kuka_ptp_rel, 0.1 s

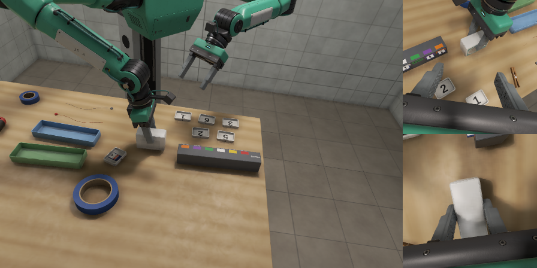R joints -46 114 24 111 100 -50 -10, 523 -421 870, 15 15 -98, 67 -74 -1, 41. L joints 92 4 -91 91 -90 44 2, 526 -261 1012, 6 -71 -70, -100 -7 -1, 80. Torso joints 586. Camera 1059 -813 1477, -48 57 -67, 70 71 10

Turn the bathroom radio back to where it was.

R: PTP_REL {A1 -0.02, A2 -0.04, A3 -0.01, A4 -0.03, A5 0.00, A6 0.01, A7 -0.06}
R: GRIP(31.7)
